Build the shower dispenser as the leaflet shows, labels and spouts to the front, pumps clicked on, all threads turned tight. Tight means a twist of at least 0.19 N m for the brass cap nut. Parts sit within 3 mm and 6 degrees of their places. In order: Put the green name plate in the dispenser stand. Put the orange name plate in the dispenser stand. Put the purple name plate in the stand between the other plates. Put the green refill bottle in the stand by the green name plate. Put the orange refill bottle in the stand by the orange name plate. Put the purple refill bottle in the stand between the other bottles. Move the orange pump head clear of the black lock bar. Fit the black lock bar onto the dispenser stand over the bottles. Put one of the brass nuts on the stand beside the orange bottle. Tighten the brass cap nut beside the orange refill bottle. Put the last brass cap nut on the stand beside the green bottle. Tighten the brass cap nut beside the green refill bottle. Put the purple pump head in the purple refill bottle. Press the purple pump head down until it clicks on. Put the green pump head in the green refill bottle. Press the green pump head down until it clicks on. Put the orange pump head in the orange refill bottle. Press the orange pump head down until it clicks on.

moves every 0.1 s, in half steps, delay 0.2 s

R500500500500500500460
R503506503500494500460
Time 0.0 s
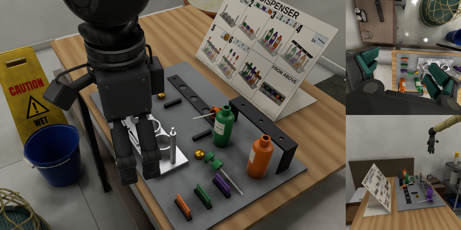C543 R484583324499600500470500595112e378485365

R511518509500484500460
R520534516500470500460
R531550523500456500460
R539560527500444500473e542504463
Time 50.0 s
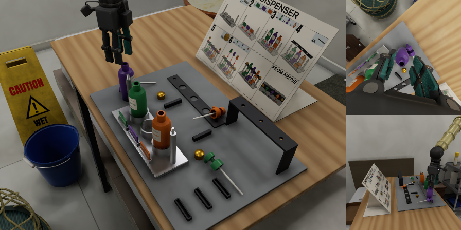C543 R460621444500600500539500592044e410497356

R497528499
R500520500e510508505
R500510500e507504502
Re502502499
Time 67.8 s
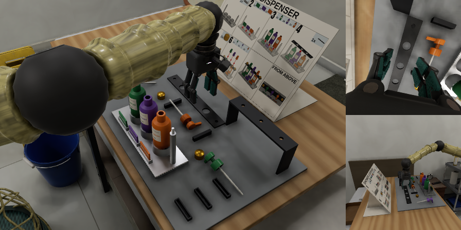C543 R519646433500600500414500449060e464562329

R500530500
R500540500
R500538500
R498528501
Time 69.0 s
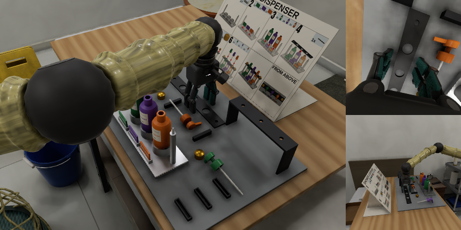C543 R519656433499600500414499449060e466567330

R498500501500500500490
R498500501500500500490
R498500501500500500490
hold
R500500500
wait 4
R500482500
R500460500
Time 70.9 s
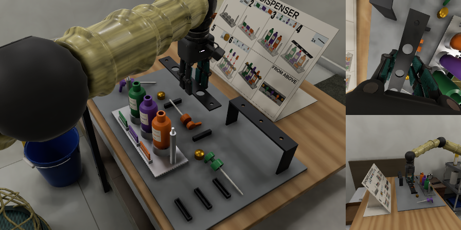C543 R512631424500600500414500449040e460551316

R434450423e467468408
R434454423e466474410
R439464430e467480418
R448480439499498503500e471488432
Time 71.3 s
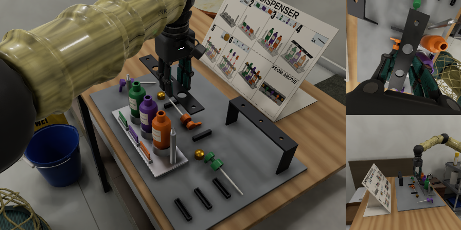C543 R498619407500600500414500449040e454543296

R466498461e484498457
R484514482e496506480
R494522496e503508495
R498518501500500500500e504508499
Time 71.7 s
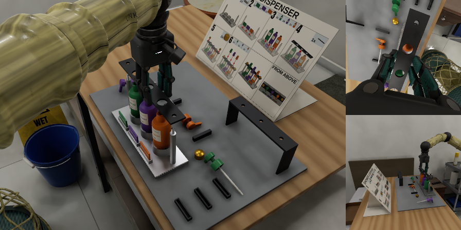C543 R487614394500600500415500448040e448540282

R500508500
R500502500
hold
hold
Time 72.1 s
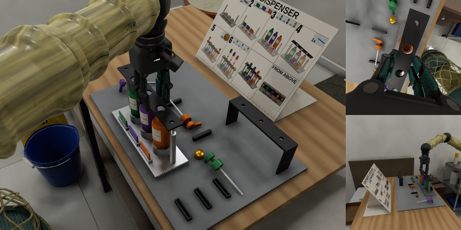C543 R487618393499600500414500448040e448542281

R500504500
R500508500
R501508502
R501504502
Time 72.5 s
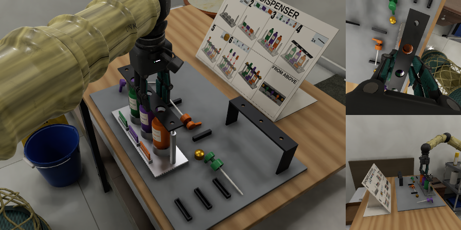C543 R487619393500600500414500448040e448542281

hold
hold
R499500498
hold
R500502500
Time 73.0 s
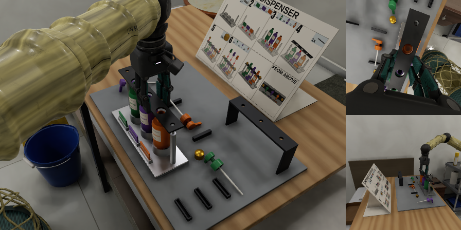C543 R487620394500600500414500448040e449542281

R498506501
R498508501
R500508500
R500506500
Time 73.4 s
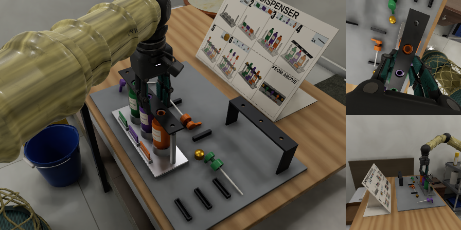C543 R487621393500600500414500448040e449542281

hold
hold
hold
R498506501
R498516501
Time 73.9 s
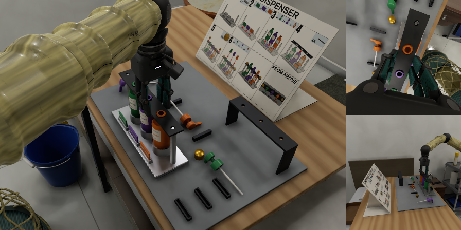C543 R487622393500600500414500448040e449543281

R499518503
R501512502
R500506500
hold
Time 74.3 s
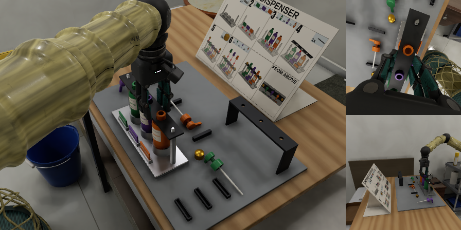C543 R487626393500600500414500448040e449544281

hold
hold
R498500501500500500512
hold
hold
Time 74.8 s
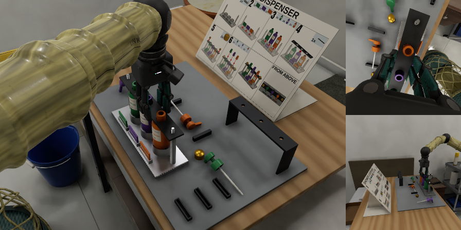C543 R487626393499600500415500448040e450544281

hold
R500490500
R500472500e497494497
R506456498500500500484e494492496
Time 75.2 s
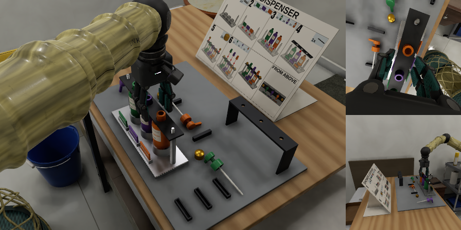C543 R487626393499600500414500448052e450544281

R519450494e492488496
R547460482e496496495
R576480469e503510495
R592506461e509522497
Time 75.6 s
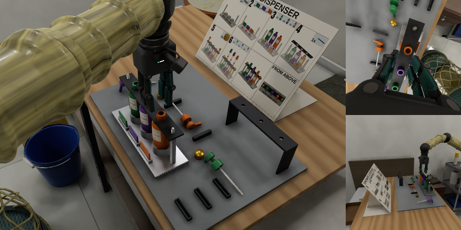C543 R490617392499600500414500448036e448542281

R594528460e515530499
R578552470e520536502
R554580480e522542503
R532598487e520542504
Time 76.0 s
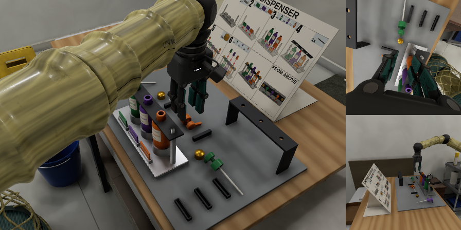C543 R509619384499600500414499448036e450546280

R515600493e518540503
R504584499e514530504
R501558502e511524503
R499534503499500498500
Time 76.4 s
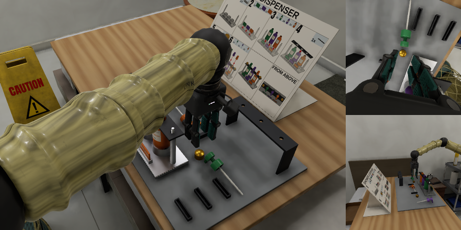C543 R516639382499600500414499448036e455555281

R498514501
hold
hold
hold
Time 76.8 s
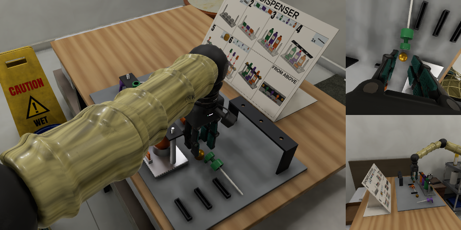C543 R516646382500600500414500448036e456558281

R500514500
R502528499
R502536499
R501534502
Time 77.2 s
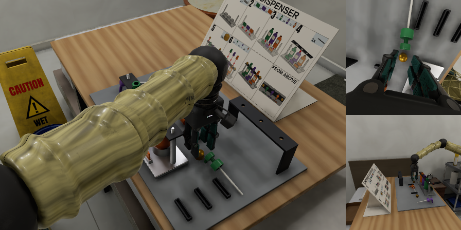C543 R516648382500600500414500448036e456559281

R499526503
R498518501e503514497
hold
R500502500
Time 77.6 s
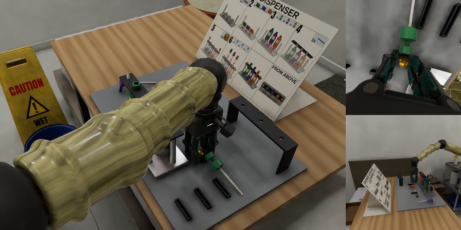C543 R516654382500600500414500448036e458561282

hold
R499500503500500500464
hold
hold
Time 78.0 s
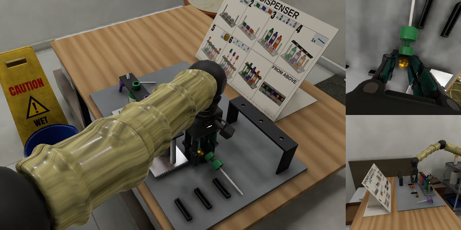C543 R516655382500600500414500448036e458563282

hold
hold
hold
R505488509500498500500
R508472516500494500500
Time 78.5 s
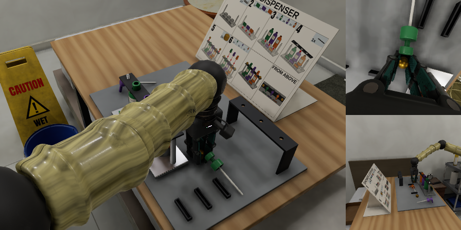C543 R516655382500600500414500448023e458563282

R504448513500484500500
R499426504500474500500e490476495
R497410499500466500500e489476491
R495406497500464500500e486472490
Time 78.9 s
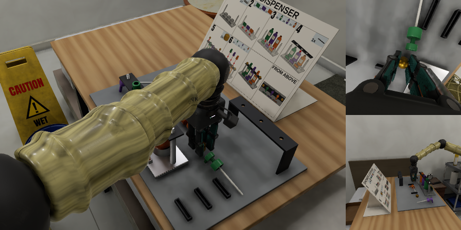C543 R517648384499600500419500441023e458560284

R486412496500464500500e485474486
R476416491500462500500
R465426484500462500500
R455436479498464501500
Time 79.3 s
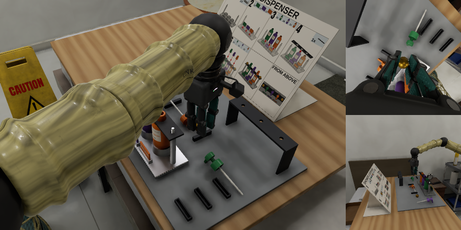C543 R515628383500600501438500422023e454555281

R443448473498464501500e474488454
R435460469499464503500e474496447
R447482473501468502500e482504458
R468502485501472502500
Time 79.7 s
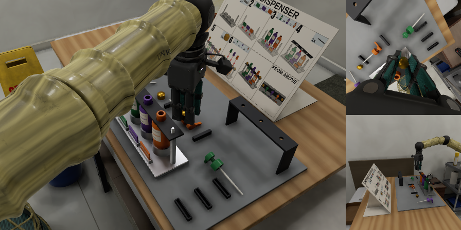C543 R505615378500600500462500407023e449550273

R485516494499482503500
R496516499498490501500
R498516501
R498514501
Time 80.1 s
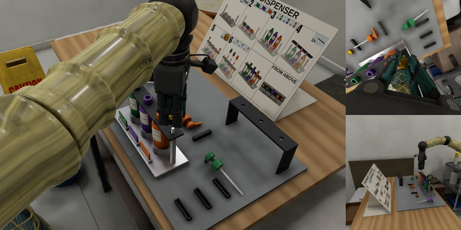C543 R498616375499600500479500402023e446551266

R500510500
R501504502
hold
hold
